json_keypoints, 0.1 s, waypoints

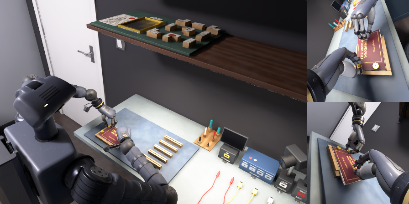R 460 131 54, 29 47 -84, 43 72 55, 4, tips 15 37 124, 23 56 126, 6 56 125, -10 40 66, -22 39 59. L 479 258 53, 0 1 -100, -52 86 1, 10, tips 16 -34 125, 24 -58 125, 6 -60 126, -10 -42 56, -21 -41 51. Base. Camera -145 -678 1002, 60 56 -57, 69 -72 3
{"right": {"points": [425.3, 74.6, 154.8, 454.7, 122.1, 47.9, 464.9, 139.1, 60.9], "thumb": [14.9, 37.5, 123.6], "index": [23.5, 56.1, 125.5], "middle": [6.4, 56.2, 125.2], "ring": [-9.7, 40.2, 66.3], "little": [-21.6, 39.2, 59.3]}, "left": {"points": [479.2, 256.8, 172.9, 471.2, 270.6, 53.0, 486.8, 244.5, 52.8], "thumb": [16.1, -33.9, 124.7], "index": [24.2, -58.5, 125.0], "middle": [6.3, -60.1, 125.6], "ring": [-10.2, -42.2, 56.1], "little": [-21.5, -41.3, 51.1]}, "base": [0.0, 0.0, 0.000]}

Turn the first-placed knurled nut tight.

{"right": {"points": [426.8, 74.6, 151.6, 453.6, 118.0, 41.6, 468.3, 142.3, 60.0], "thumb": [12.8, 28.4, 126.0], "index": [23.6, 55.9, 125.3], "ring": [-10.2, 40.2, 66.1], "little": [-21.1, 39.4, 58.7]}, "left": {"points": [479.9, 256.1, 172.6, 479.9, 266.3, 52.7, 480.4, 246.3, 52.6], "thumb": [15.8, -48.6, 120.1], "index": [23.0, -53.7, 123.3], "middle": [5.8, -52.3, 122.6], "ring": [-10.4, -42.4, 55.9], "little": [-20.7, -40.2, 51.5]}, "base": [0.1, 0.0, 0.001]}
